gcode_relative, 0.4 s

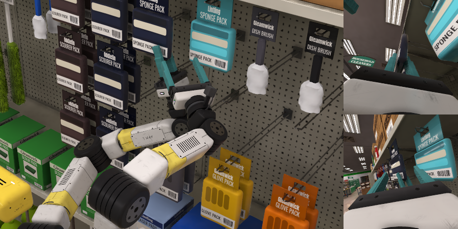R 533 47 1562, 43 83 36, 89 -46 0, 85. L 592 185 1552, -5 40 91, 99 13 0, 28. Camera -566 -950 2274, 63 59 -51, 70 -72 3

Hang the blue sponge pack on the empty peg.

T1 G91 G1 X0.0 Y0.1 Z0.0
T2 G91 G1 X24.6 Y2.3 Z-1.3 A0.0 B0.0 C0.0 S23.8
